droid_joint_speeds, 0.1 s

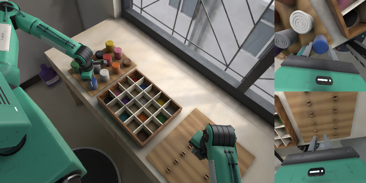R joints 103 71 -96 114 97 -94 43, 503 -382 189, 0 0 -100, 1 -100 0, 25. L joints 110 60 -124 130 88 -72 22, 432 274 73, 0 0 -100, -71 -71 0, 52. Torso joints 567. Base. Camera 191 -337 935, 38 38 -85, 73 -68 2

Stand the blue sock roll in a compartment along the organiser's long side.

[0.00, 0.00, 0.00, 0.00, 0.00, 0.00, 0.00, 0.78, 0.07, 0.03, 0.05, 0.02, 0.09, -0.07, -0.03, 0.60, 0.000, 0.000, 0.000, 0.00]
